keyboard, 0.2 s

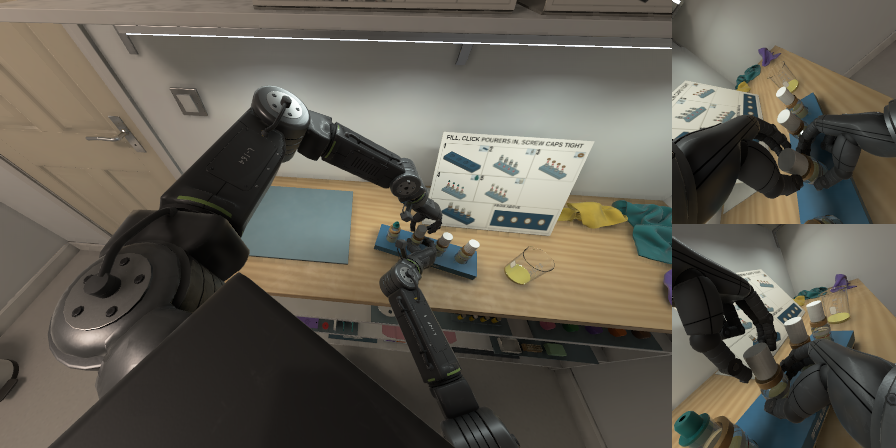R 247 571 375, 2 46 89, 100 0 -2, 29, tips 14 16 105, 20 58 105, 6 58 105, -8 36 47, -18 35 42. L 247 520 384, -2 100 1, -100 -2 3, 33, tips 13 -17 105, 20 -63 105, 5 -62 106, -8 -34 51, -18 -34 46. Base. Head 36 52. Camera 1478, 0 79 61, 100 0 0

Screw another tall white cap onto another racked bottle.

R> x14 L> q17 index 0 2 0 ring 0 0 1
